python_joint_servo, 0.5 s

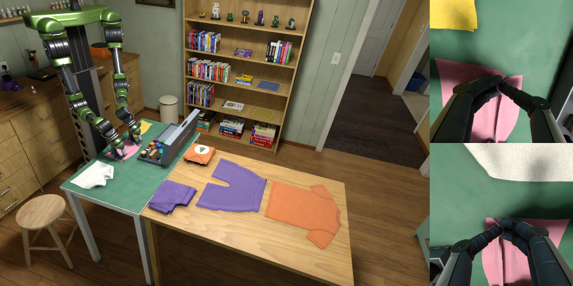R joints 14 9 89 18 -62 151, 575 -312 816, -1 0 -100, -98 -20 1, 0, tips 0 -6 142, 12 6 144, -12 5 144. L joints -43 26 63 -33 -67 -120, 548 -137 816, -1 0 -100, 99 17 -1, 0, tips 0 4 141, 12 -7 143, -12 -7 144. Torso joints 658. Base. Camera 1686 -1157 1895, -37 72 -58, 87 49 6
right.servo_j([0.238, 0.152, 1.546, 0.313, -1.082, 2.638])
right.gripper.move(0.000)
right.move_thumb(0.000, -0.006, 0.142)
right.move_index(0.012, 0.006, 0.144)
right.move_middle(-0.012, 0.005, 0.144)
left.servo_j([-0.746, 0.460, 1.104, -0.581, -1.164, -2.100])
left.gripper.move(0.000)
left.move_thumb(0.000, 0.004, 0.141)
left.move_index(0.012, -0.007, 0.143)
left.move_middle(-0.012, -0.007, 0.144)
torso.move(0.658)
base.move(0.000, 0.000, 0.000)

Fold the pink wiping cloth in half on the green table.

right.servo_j([0.241, 0.149, 1.606, 0.305, -1.136, 2.654])
right.move_thumb(0.000, 0.010, 0.132)
right.move_index(0.012, -0.009, 0.137)
right.move_middle(-0.012, -0.009, 0.138)
left.servo_j([-0.748, 0.450, 1.175, -0.568, -1.216, -2.134])
left.move_thumb(0.000, -0.011, 0.133)
left.move_index(0.012, 0.005, 0.138)
left.move_middle(-0.012, 0.008, 0.137)
